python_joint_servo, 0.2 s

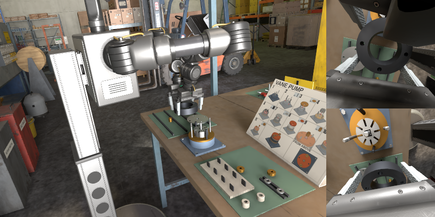R joints 94 27 -107 130 -64 -11 106, 393 -128 151, 2 20 -98, -99 11 0, 110. L joints 93 0 -104 107 -65 -3 101, 401 -47 149, -2 -19 -98, -100 10 0, 110. Torso joints 835. Base. Camera -148 -1005 575, 39 85 -37, 89 -45 -11
right.servo_j([1.643, 0.475, -1.876, 2.271, -1.125, -0.187, 1.850])
right.gripper.move(0.110)
left.servo_j([1.625, -0.006, -1.819, 1.875, -1.134, -0.058, 1.768])
left.gripper.move(0.110)
torso.move(0.835)
base.move(0.000, 0.000, 0.000)

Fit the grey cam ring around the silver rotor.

right.servo_j([1.645, 0.620, -1.863, 2.315, -1.096, -0.173, 1.742])
left.servo_j([1.617, -0.108, -1.781, 1.764, -1.107, -0.050, 1.760])
